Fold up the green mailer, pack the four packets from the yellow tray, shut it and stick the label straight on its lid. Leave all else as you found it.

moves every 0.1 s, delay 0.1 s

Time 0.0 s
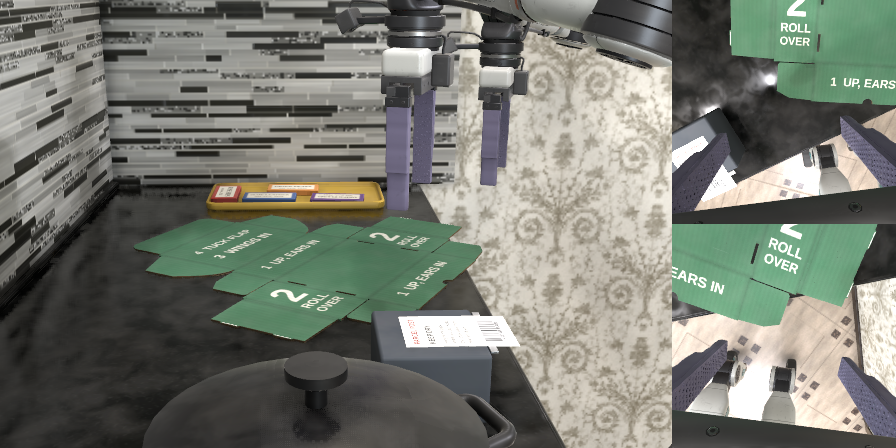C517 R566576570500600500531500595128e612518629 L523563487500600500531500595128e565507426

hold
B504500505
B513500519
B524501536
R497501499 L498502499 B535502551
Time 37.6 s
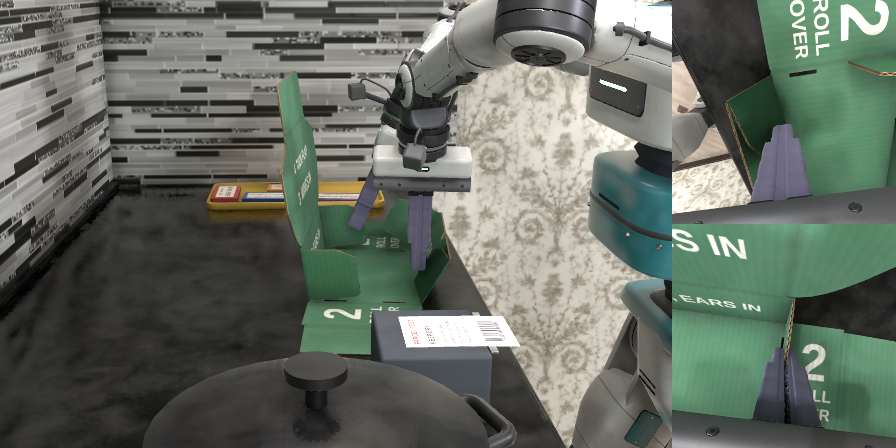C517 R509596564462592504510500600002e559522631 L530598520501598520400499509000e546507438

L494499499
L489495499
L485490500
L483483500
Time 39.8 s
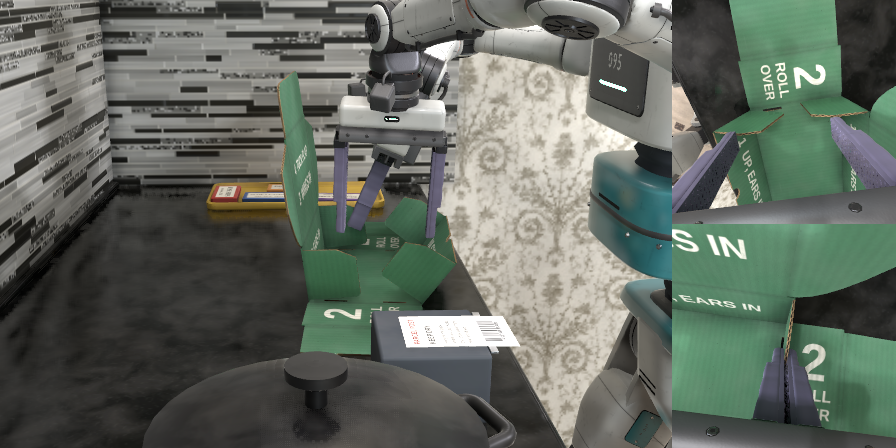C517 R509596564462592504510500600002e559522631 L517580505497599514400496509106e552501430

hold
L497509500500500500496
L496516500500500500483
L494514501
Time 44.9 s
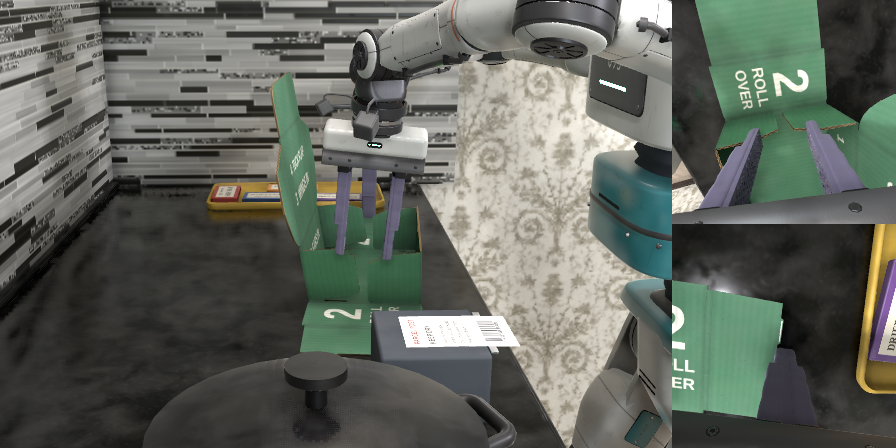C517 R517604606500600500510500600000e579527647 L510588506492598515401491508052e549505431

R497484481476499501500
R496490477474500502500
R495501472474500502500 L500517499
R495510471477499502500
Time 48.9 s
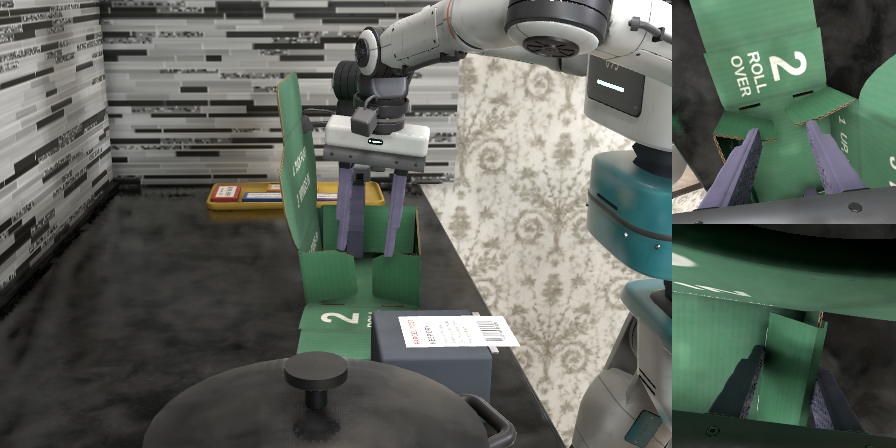C517 R509604557500600500509500600046e550521618 L511587509491598515402488518053e549504433

R501497510500500500490e504495505 L514492532497530519500e503482514
R500497507500500500490 L514493532498531518460
R500498503500500500490 L514493532498530518473
R500500501501500500490 L514494532498530518500
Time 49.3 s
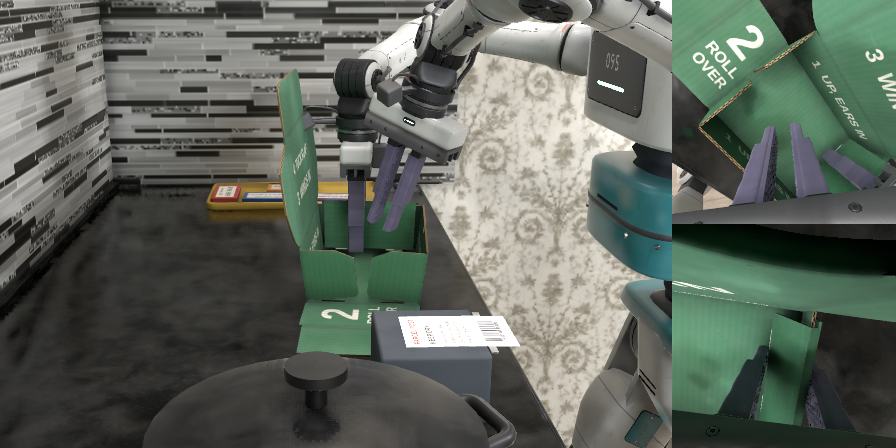C517 R510604560500600500509500600037e552520621 L517583521473595518422468553016e550497440

R500500501501500500490 L513495532497530518500
R500500500500500500490 L511495532497530518500
R500500500500500500490 L509497534498530518500e499497515
R500501500500500500490 L506500535498530518500e497500516
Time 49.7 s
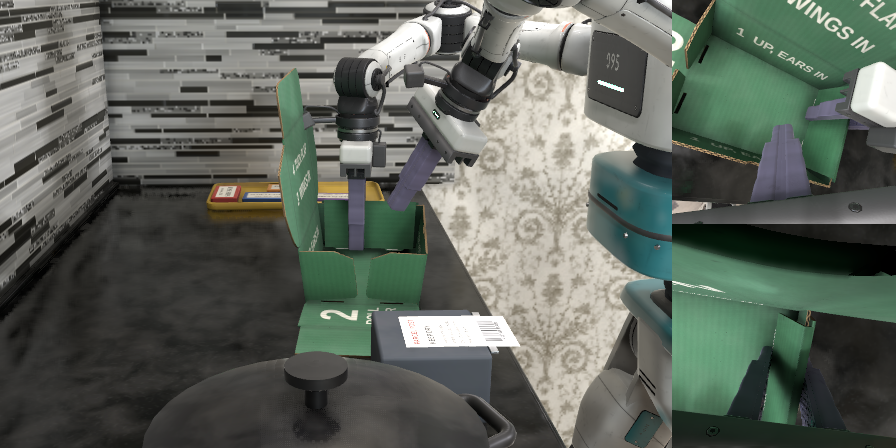C517 R510603561500600500509500600028e552520621 L523579537457585532471454584000e550494446

L503501535497530518500e495504514
R500500500500500500490 L502503534498528517500e495507514
R500500500500500500490 L502508529499521513500e494510515
R500500499 L502513523499513508500e492514515
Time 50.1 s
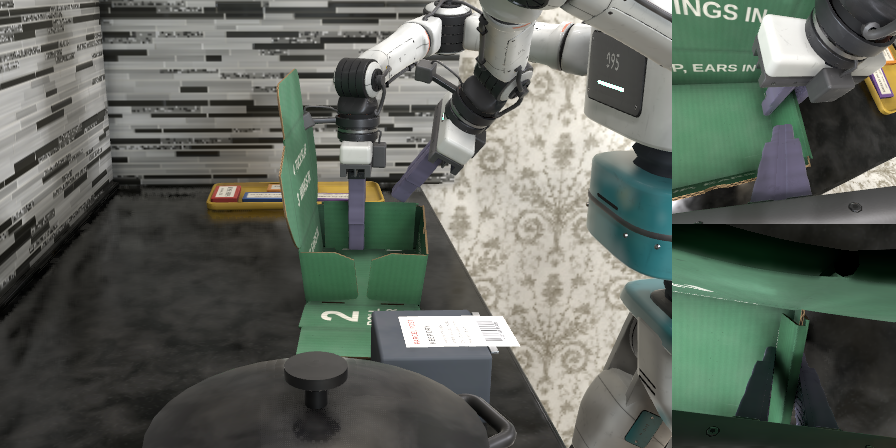C517 R510604561500600500509500600019e552520621 L525580553454574550523456587000e549495453

R500502499 L501516513e492516510
R500504500500500500496 L500516502e494514504
R500504500 L499517497
R501503499500500500503 L500520495
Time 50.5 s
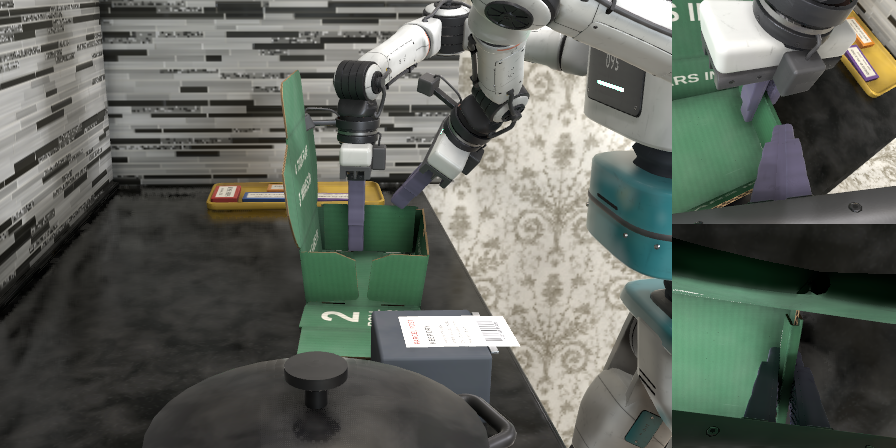C517 R510604561500600500509500600011e552520621 L526584559455571555537459583000e546500457

R501503499 L500522494
L500523494
R500503501501501499500
hold
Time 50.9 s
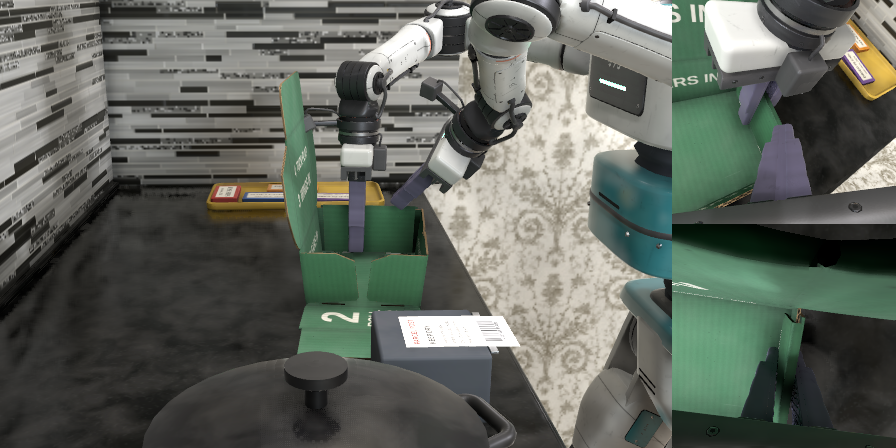C517 R510605561499600499509501600014e552520621 L526585559453567557538457582000e545503456

R500503500500500499497
R500502500500500500496
R499502500500500500509
L501516498
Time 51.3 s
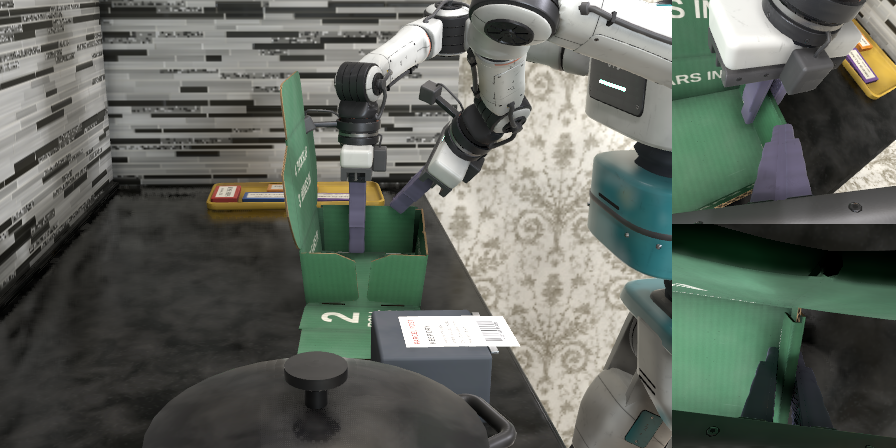C517 R510605561500600500509500600014e552521621 L525586558454568557538457582000e545504455

L501509500
R499501499500500500497 L501499500496499496500
R499501500500500500495 L499488490497494490500
L497479476498488484500
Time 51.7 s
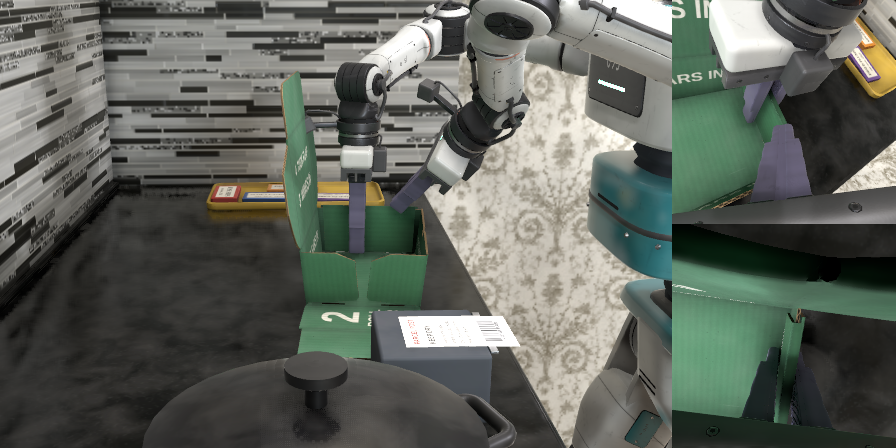C517 R510605561500600500509500600013e552521621 L525585558455570555536458583000e545501456

L493481458498484479500
L492491448498483476500
L492496449499483477500
L494498455499485479500
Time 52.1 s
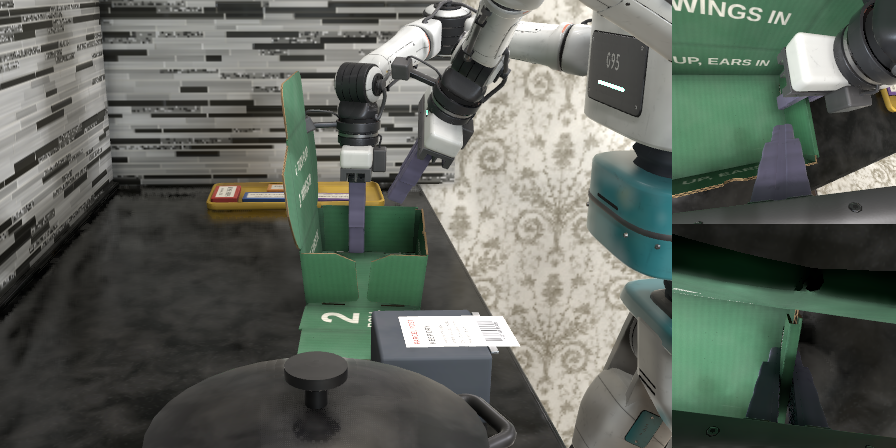C517 R510605561500600500509500600009e552521621 L523579542467583544505455589000e552492444

L497499473499491487500
L499501491
hold
hold
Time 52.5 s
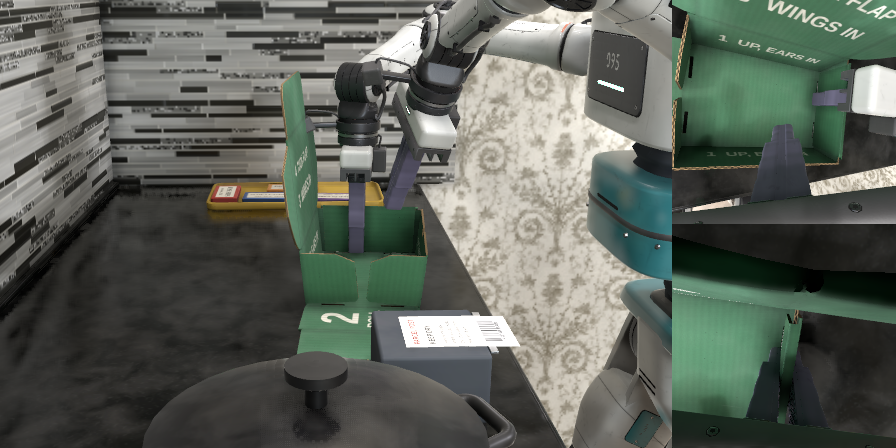C517 R510605561500600500509500600009e552521621 L521578530478589540484456588000e553494434

hold
hold
R501500500 L501500500
R502500500 L502499499
L502499499
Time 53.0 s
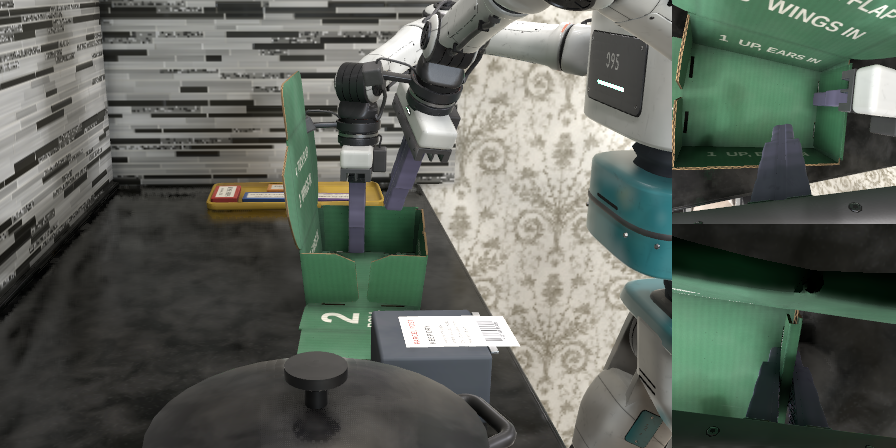C517 R510605561500600500509500600009e552521621 L521578530478589539484457589000e553494434

hold
hold
L502500515501505506500e500492513
L504500531501510513500e498487527
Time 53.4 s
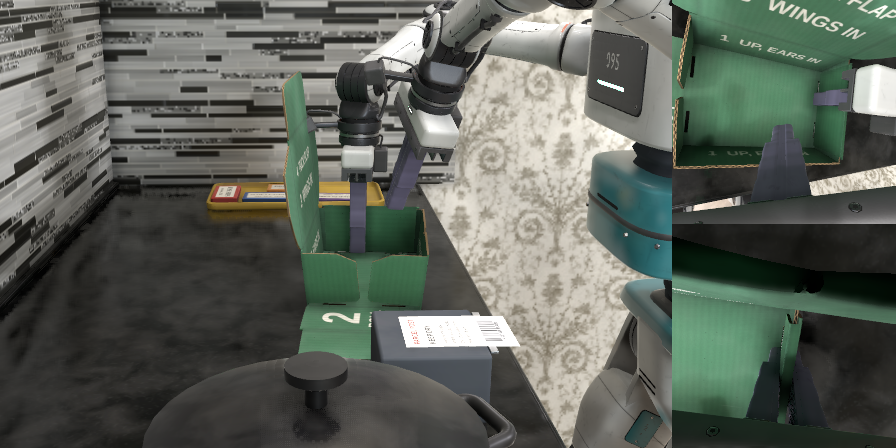C517 R510605561500600500509500600009e552520621 L522578530477589540485456589000e553494434

L507500541501513518500e497487536
L508501544501514520500e496491539
L507504543501514520500
L506506539501513518500
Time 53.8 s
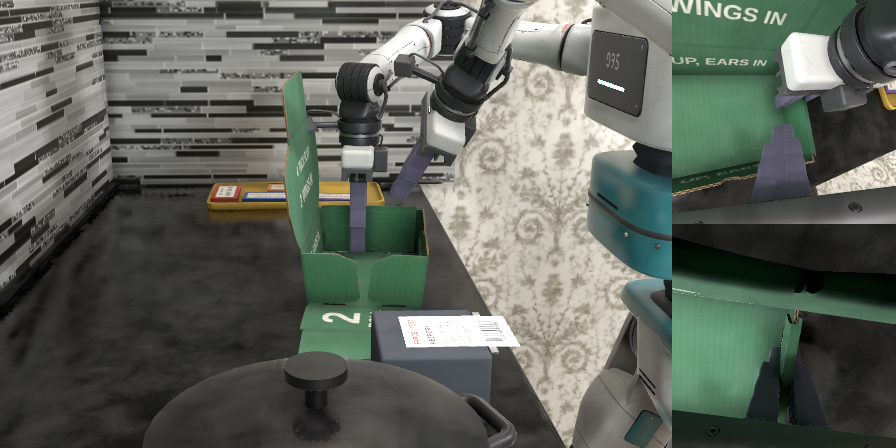C517 R510605561500600500509500600009e552520621 L525578548463580547515455588000e552489448

L504511528501510514500
L502514517502508511500
R500498500 L500516507
R500497500500500500500 L500515500
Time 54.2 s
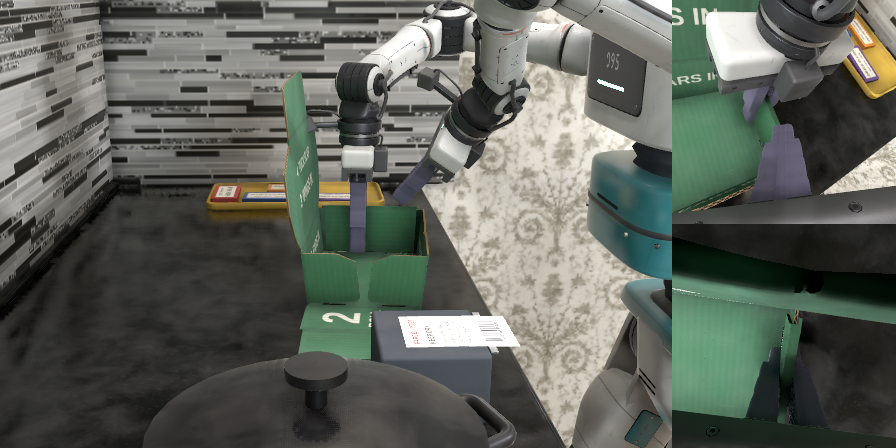C517 R510605561500600500509500600009e552520621 L527584559455571554536459584000e548495459

R501499500 L500514497
R501501499500500499504 L500519495
L499523494
L500525494
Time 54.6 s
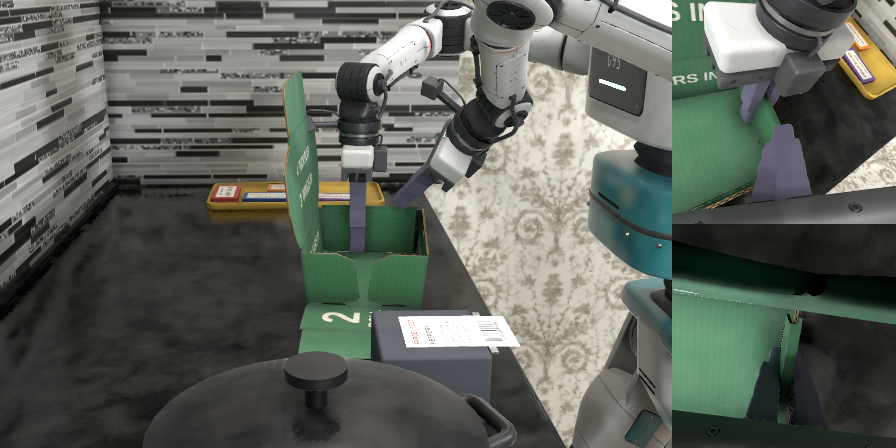C517 R510605561500600500509500600009e552521621 L526584559454568557537457582000e546500457

L500526494
L500525494
hold
hold
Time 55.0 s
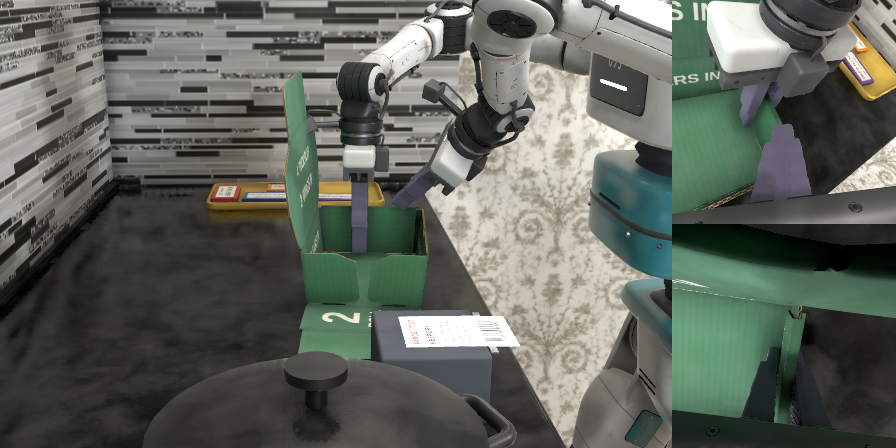C517 R511605561500600500509500600013e552521621 L526585559453567558538456581000e545502456

hold
hold
hold
hold
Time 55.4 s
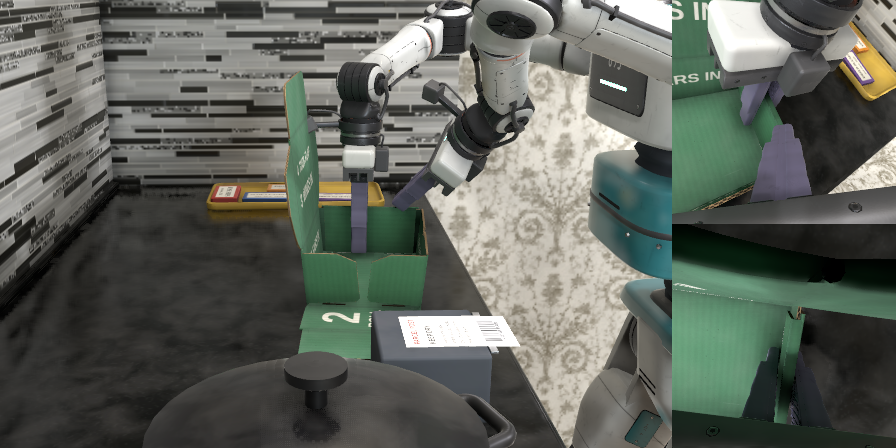C517 R511605561500600500509500600013e552521621 L526585559453567558538456581000e545502456

hold
L500522496
L500513499
R498501501500500500495 L500503499494499496500e507482512
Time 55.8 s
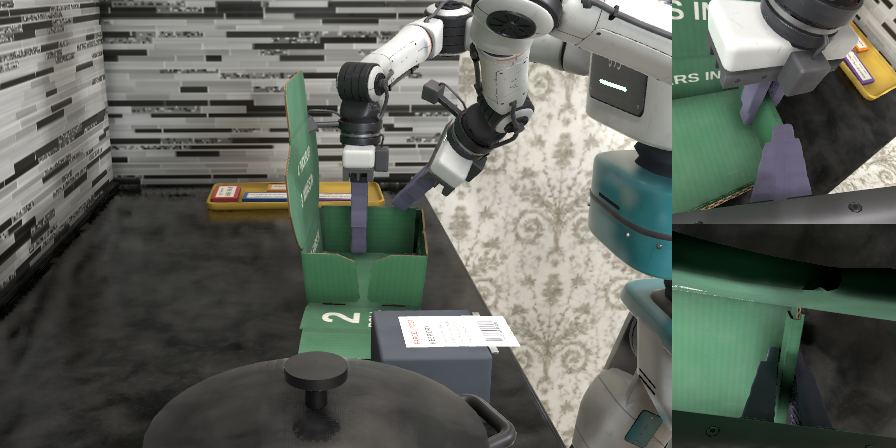C517 R511605561500600500509500600013e552521621 L526585558454567558537456582000e545502456

L498491489495495490500
L496480474496489484500
L494480458498485479500
L493490449499483477500
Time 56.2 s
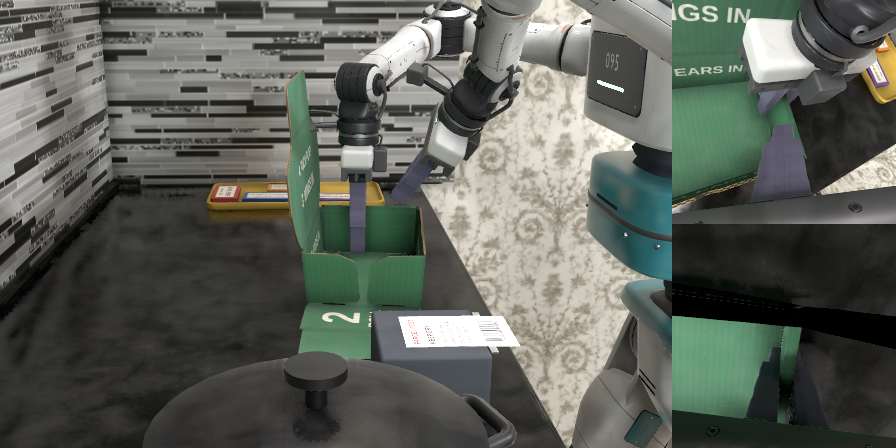C517 R510605561500600500509500600009e552521621 L525580551461578549520456587000e550491455

L491496449499483477500
L493498455498485479500
L498500473499491487500
L500501491
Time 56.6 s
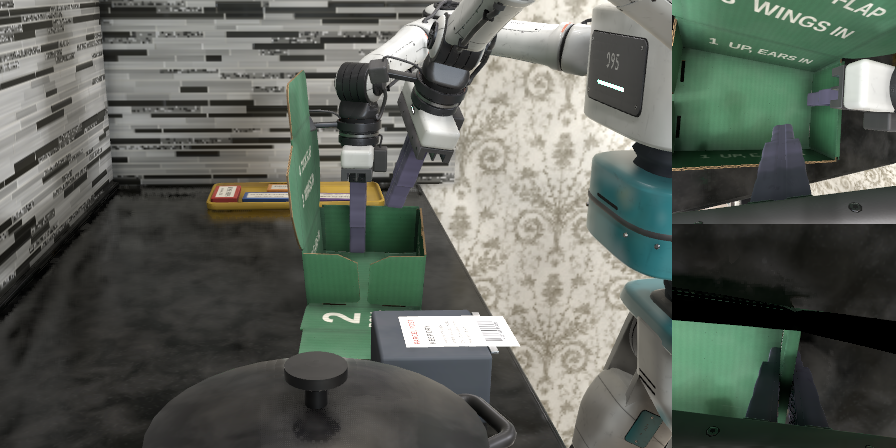C517 R510605561500600500509500600009e552521621 L522578531477589540485456588000e555490437

L500501499
hold
R500500500500500500504 L500501502500501501500
L502500515500505507500
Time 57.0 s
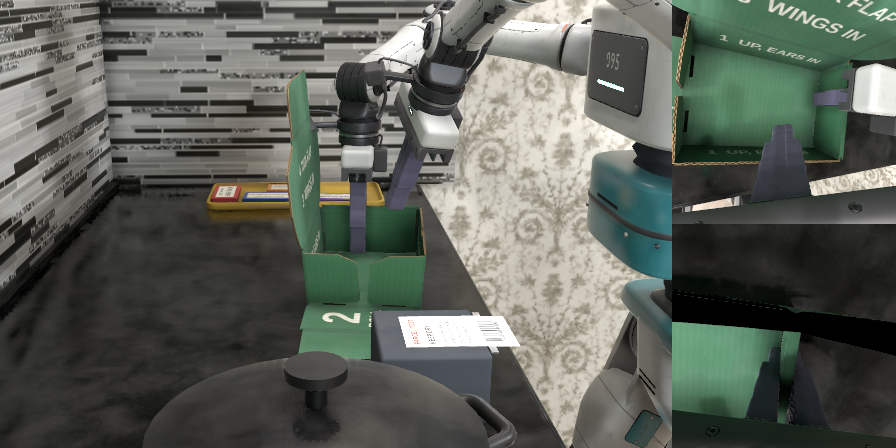C517 R510605561500600500509500600009e552520621 L522578530478589540484456588000e555491435

L505500529500509513500
L507500540500513517500
L507501544501514520500
R500501500 L507503543502514520500
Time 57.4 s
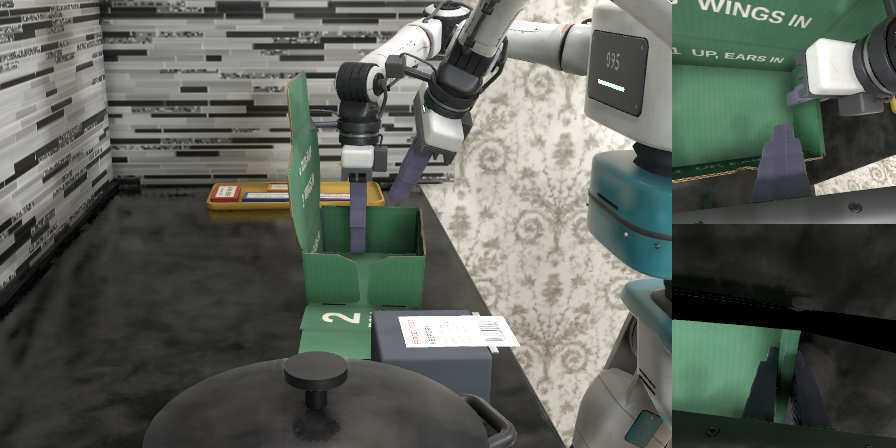C517 R510605561500600500509500600013e552520621 L524578543466583544507455589000e554487445

L507506538501513518500
R500498500 L504511528501511514500
R500495500 L502515517501508510500
R500494499 L500516506501504506500
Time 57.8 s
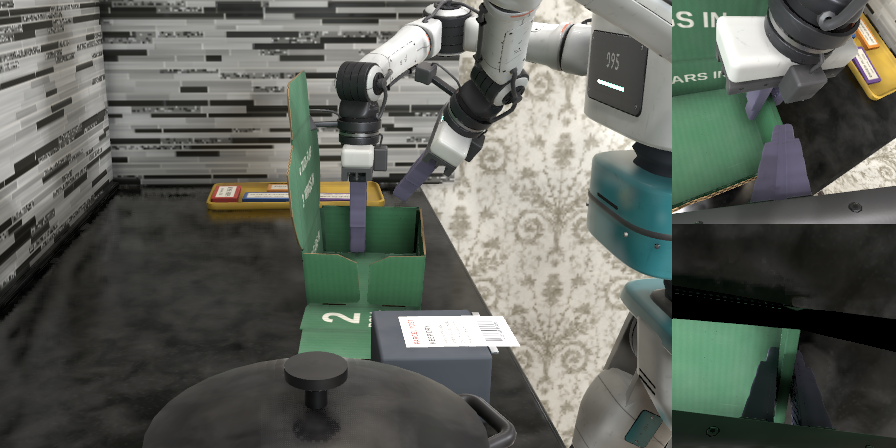C517 R510605561500600500509500600013e552520621 L526582558456573552533459585000e551490459

R500495500 L500515501e493514502
L500514498e495511500
R500499501 L500518496e495511501
R499502502 L500521495e495511502
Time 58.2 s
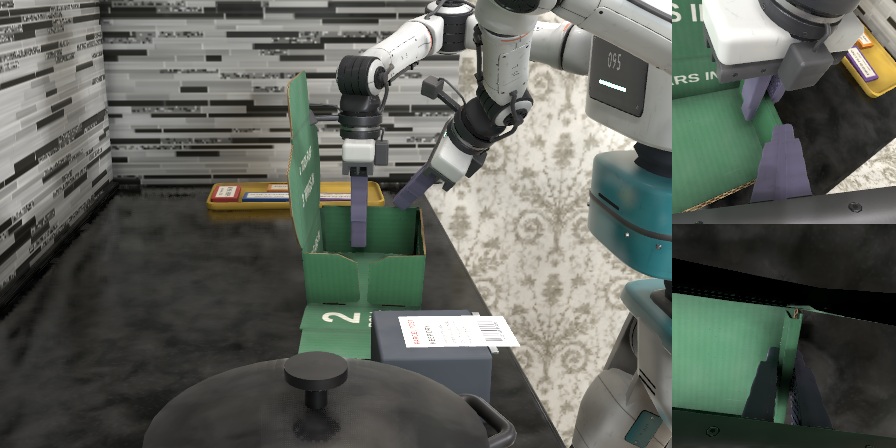C517 R511603561500600500509500600013e552520622 L527585559454569555537458583000e548496460

R499503502 L500522495e495511502
R499504501
R498505501
R498506501
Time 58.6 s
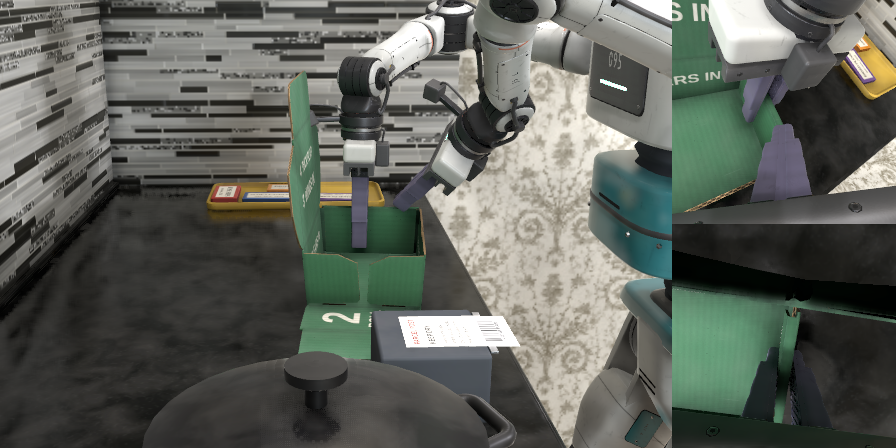C517 R511603561500600500509500600013e552520622 L527585559453567557538457582000e547498459

R498505501
R499505501
R499505501
hold
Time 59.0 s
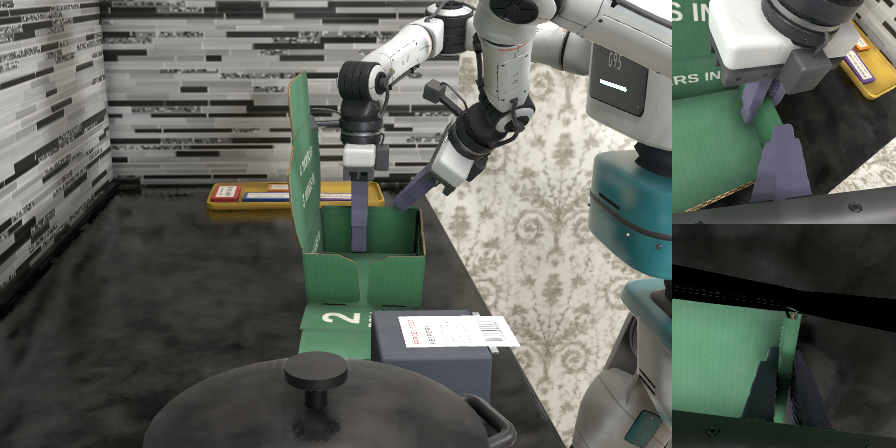C517 R511605561500600500509500600013e552521622 L527585559453567557538457582000e546499458

hold
hold
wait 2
R497502502
hold
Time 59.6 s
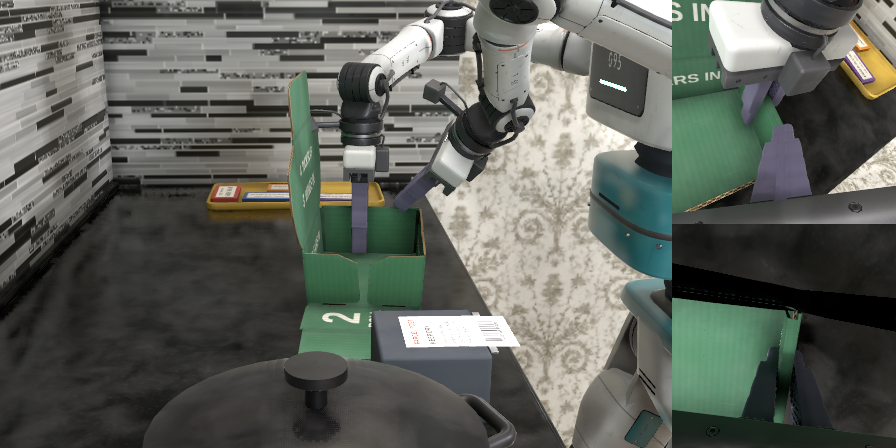C517 R511605561500600500509500600013e552521622 L527585559453567557538457582000e546499458

hold
hold
R497501501 L500512499
R497501500500500500495 L500502499495499495500
L498490489496495490500
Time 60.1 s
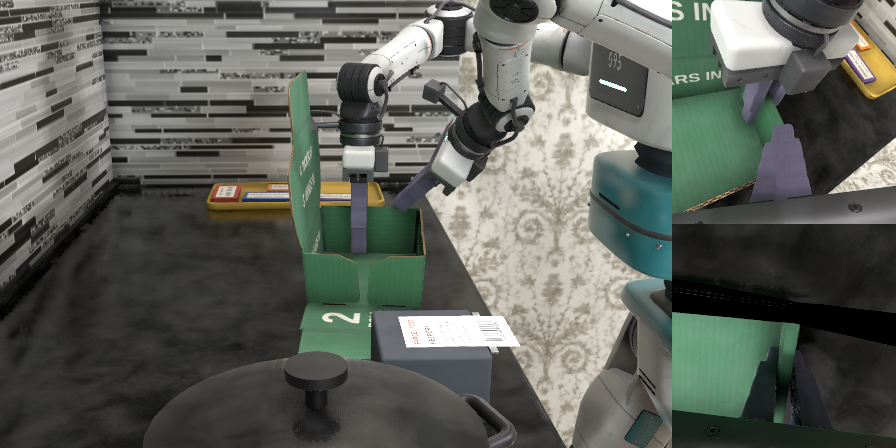C517 R511606561500600500509500600013e552521622 L526585558453568556537457582000e547498459

L496479474497489484500
L494480458498484479500
L492490449498483477500
L491496449499484477500
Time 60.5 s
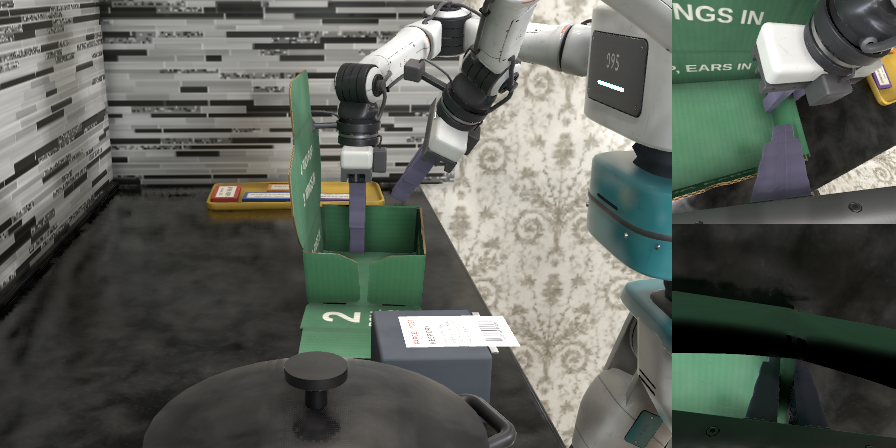C517 R510606561500600500509500600009e552521622 L525579548462580547514455588000e554485453

L493498456499486479500
L498500473499491487500
R500500500
hold
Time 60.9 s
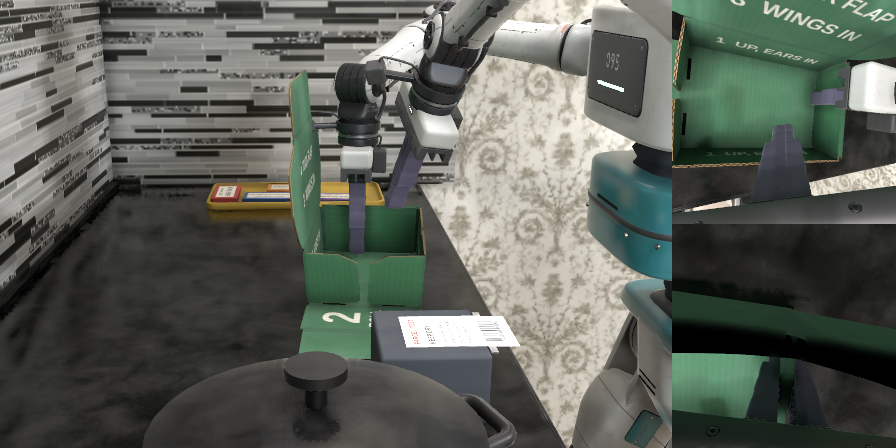C517 R510606561500600500509500600009e552521621 L522578530478589540484456588000e556488436

hold
hold
hold
R501499499
hold
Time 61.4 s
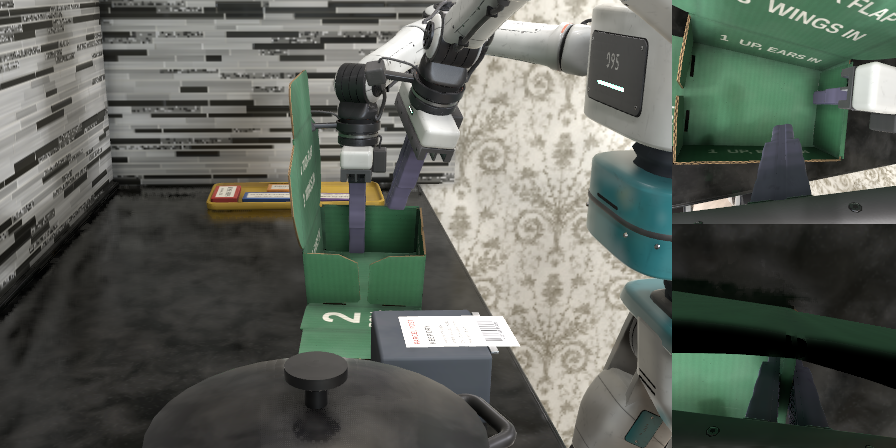C517 R510606561500600500509500600009e552521621 L522578530478589540484457589000e556488437

R501499499
hold
hold
R500500500500500500495 L496501481
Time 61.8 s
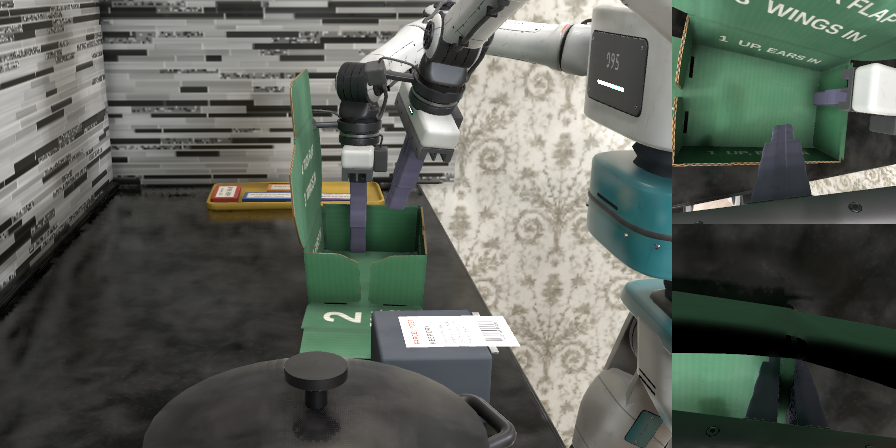C517 R510605561500600500509500600009e552521621 L522578530478589540484457589000e556488437

R500500501500500500495 L491501460499501499500
R500499504500500500495 L488502444494504497500e512512462
R500500509 L486505437488507496500e510512470
R500500514 L483513436485510495500e504514480
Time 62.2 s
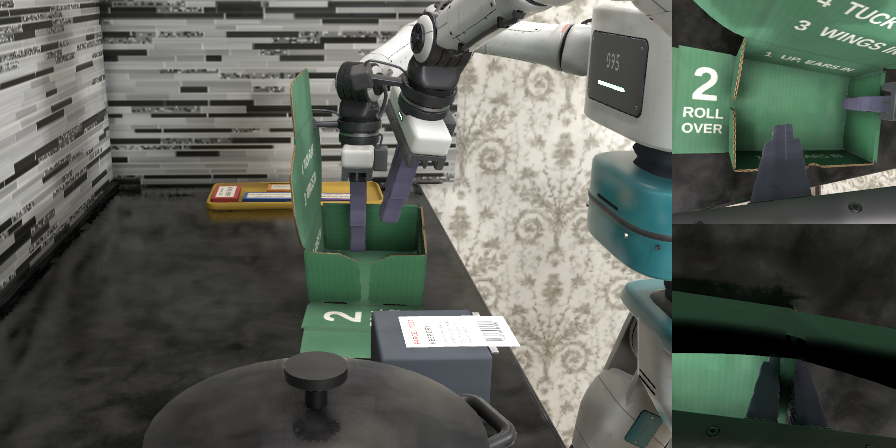C517 R510605562500600501509499600009e552521622 L518578511481592535486462592000e559492425

R500500515 L481522436484511493500e498515489
R500500514 L480527436484510493500e494515497
R500500511 L480529438483510494500e492513502
R500500506 L482531446484510495500e489516505
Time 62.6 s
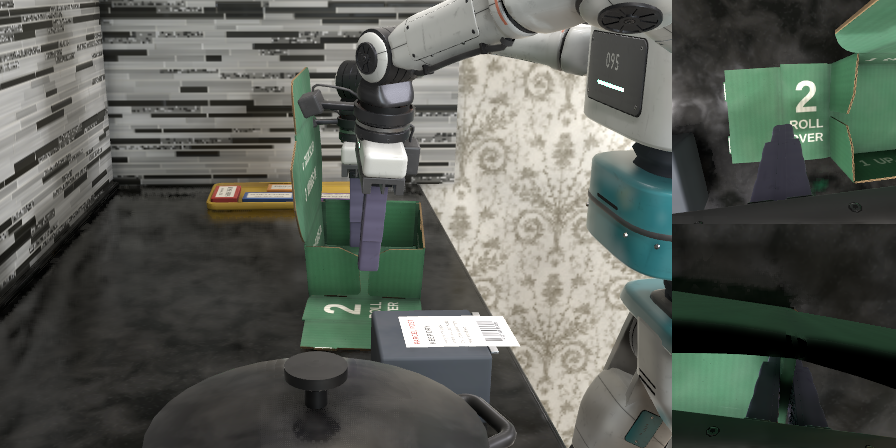C517 R511605568500600501509499600009e555521626 L509588484494599515499485599000e559498418

L485533456487508496500e488522503
L491533473492505498500e490523501
R500499500499500500500 L496529488e493517501
L499517497
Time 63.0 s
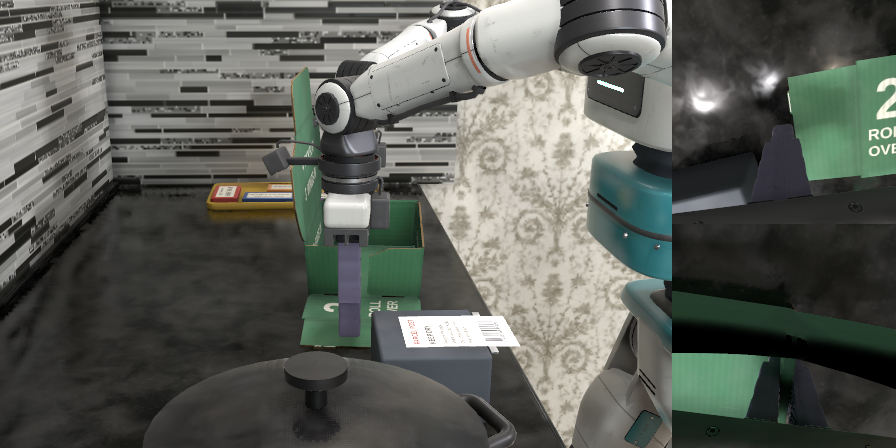C517 R510605569500600501509499600009e556521627 L504602468501600500509500600000e555507419

R500500500
hold
hold
hold
hold
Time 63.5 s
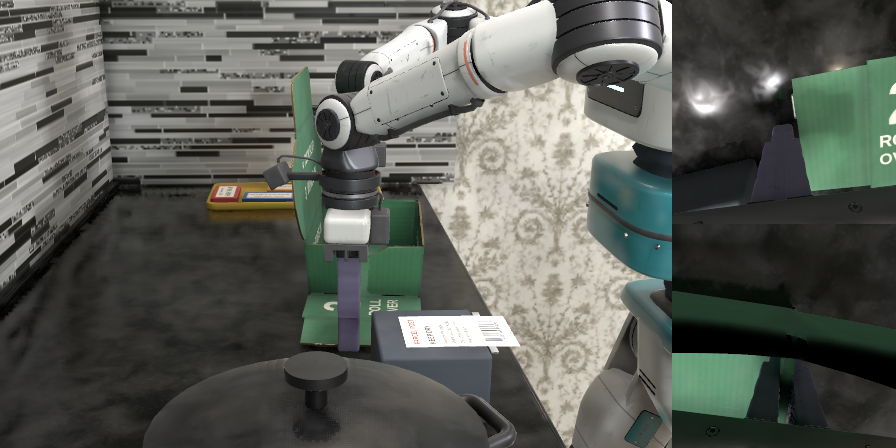C517 R510605569500600500509500600009e556521627 L504604467500600500509500600000e554509419

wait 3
L500505501498500500500
L501509503497500500500
L501507505497500500500
L501502506
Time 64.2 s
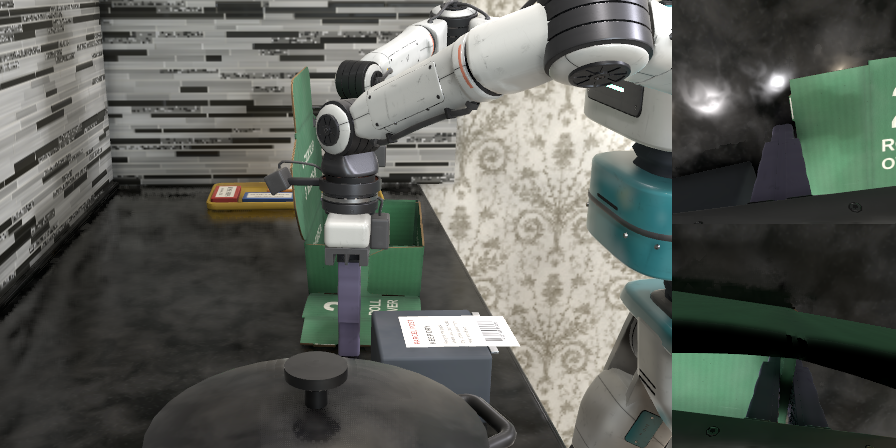C517 R510605569500600500509500600009e556521627 L504606468500600497509503600000e553510421

L501502508
L501501508
L501500507
L501498505502500500500
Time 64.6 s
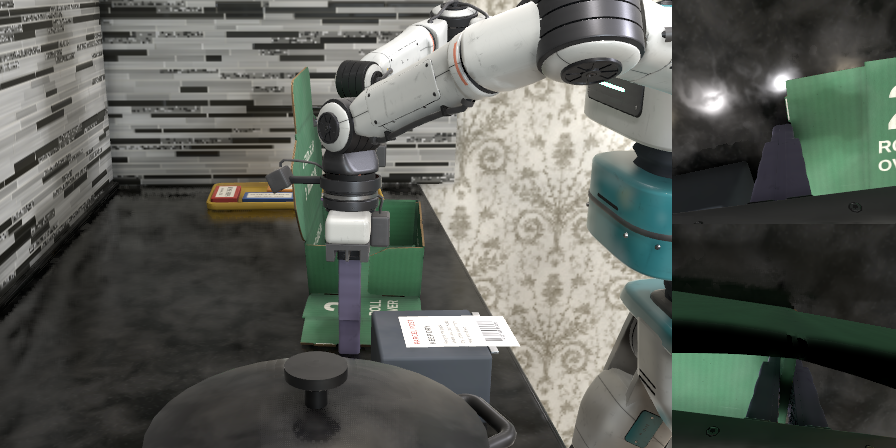C517 R511605570500600501509499600009e556521627 L504606469500600495509505600000e552509423

L501493505505500499500
L500487505508500499500
L500482508514500499500
L501480511519500499500
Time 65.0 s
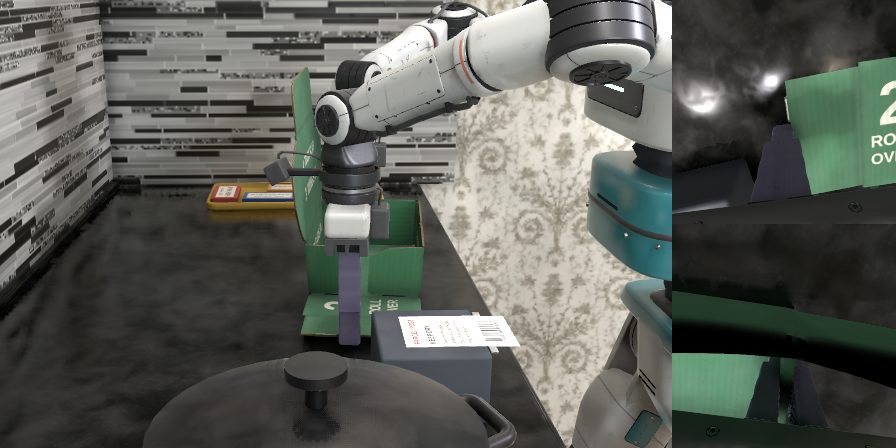C517 R511605570500600501509499600009e556521627 L504603470501600503508497600000e553509420

L502483516523500498500
L502488521526500498500
L502498524525500498500e511522481
L501509526522500499500e505524489
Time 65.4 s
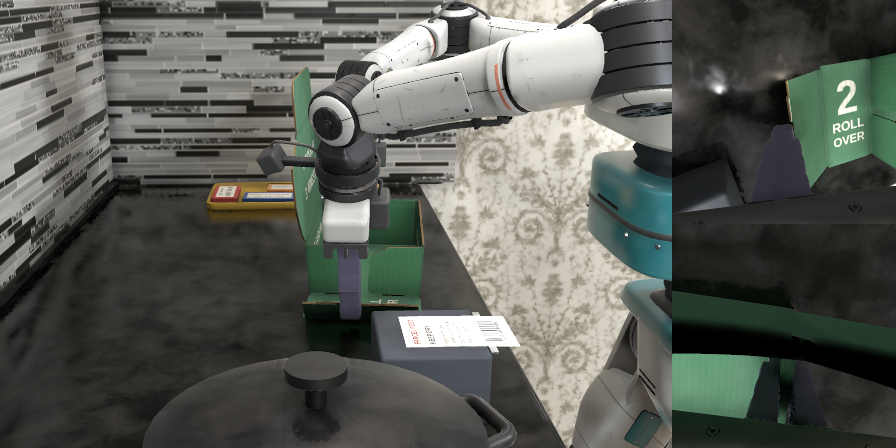C517 R511605570500600501509499600009e556521627 L505596476503594535508465593000e560515409

L500512523516500499500e500521496
L501508521509500499512
L501496519
L500485516501500500530
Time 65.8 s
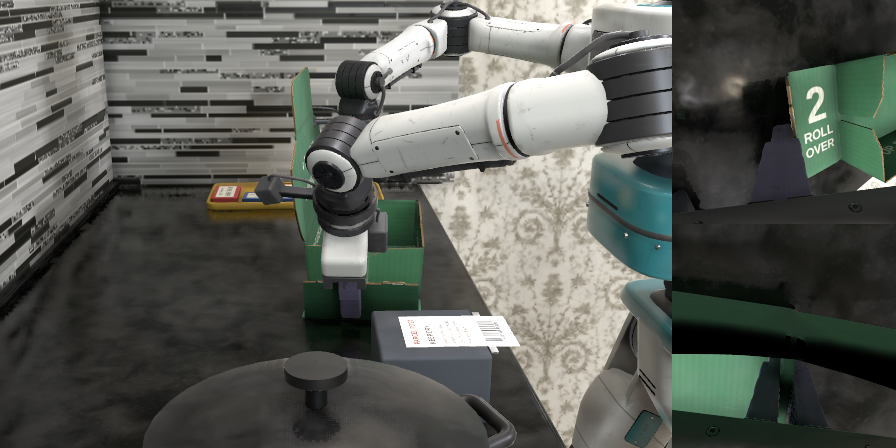C517 R511605570500600501509499600009e556521627 L505600485505585552507448585000e560523407

L500478517500500501500
L501479516499500501540
L500480517497500500525
L500482519496500500519
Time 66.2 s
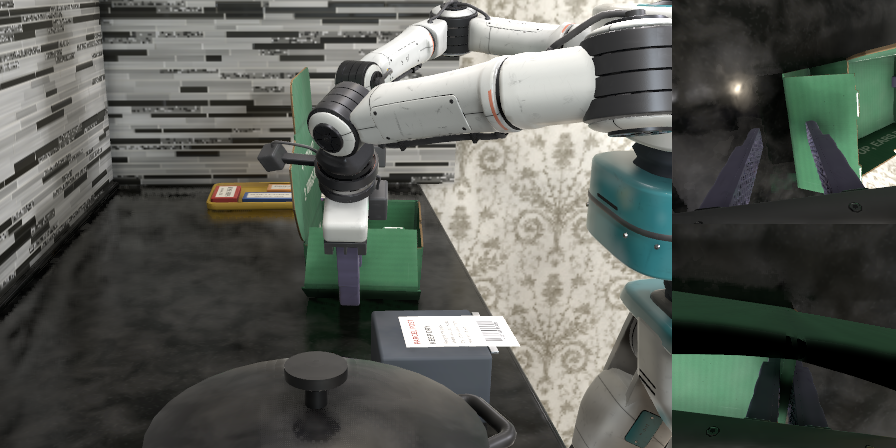C517 R510605570500600501509499600009e556521627 L505591491505586551507449586055e559519409

L499485519496500501500
L500489519496500501500e491485517
L499494519495500500500
L499497518495500500500
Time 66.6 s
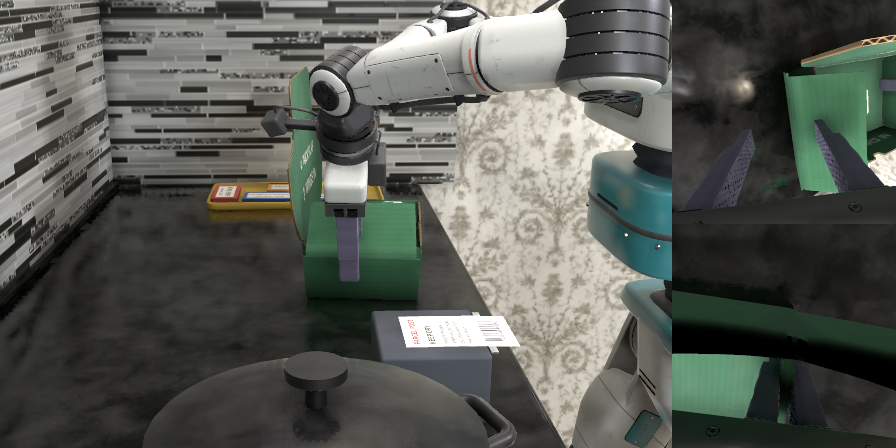C517 R510605570500600500510500600009e556521627 L505586500504589545508455589070e555513416

L499500511
L499500504
hold
hold
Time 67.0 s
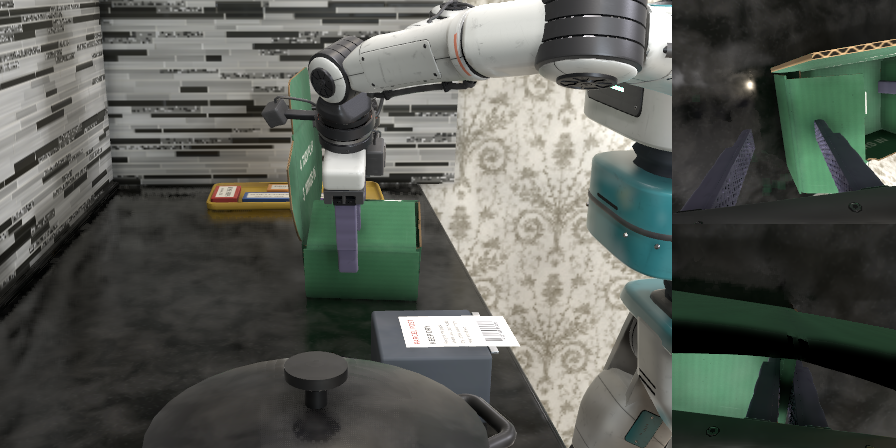C517 R510605570500600501510499600009e555521627 L505585504504591542508458590070e553511421

L499504508499500501507
L498508515498501501493
L499507518499501500500
L500503518501500500478
